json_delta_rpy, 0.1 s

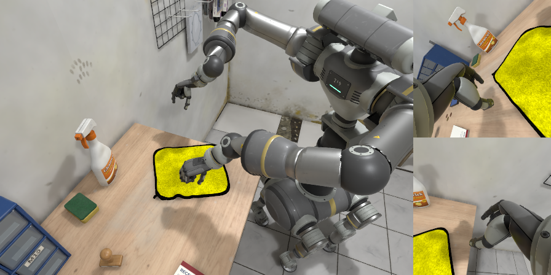R 611 -296 1062, 37 20 -91, 47 -88 0, 33, tips 12 8 105, 12 71 105, 5 36 63, -8 34 55, -18 33 50. L 679 11 990, 21 6 -98, -88 44 -17, 26, tips 13 -13 104, 13 -66 105, 5 -37 63, -8 -34 55, -18 -33 50. Camera 804 466 1653, -26 -66 -71, -92 38 -1

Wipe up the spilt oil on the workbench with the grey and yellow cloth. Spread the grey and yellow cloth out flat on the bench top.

{"left": {"position": {"x": 10.1, "y": -10.3, "z": -5.6}, "rotation": {"roll": 2.7, "pitch": -0.5, "yaw": -4.1}, "grip": 0.29, "thumb": {"thumb_x": 0.0, "thumb_y": -1.8, "thumb_z": 0.0}, "index": {"index_x": 0.4, "index_y": 2.6, "index_z": 0.0}}}
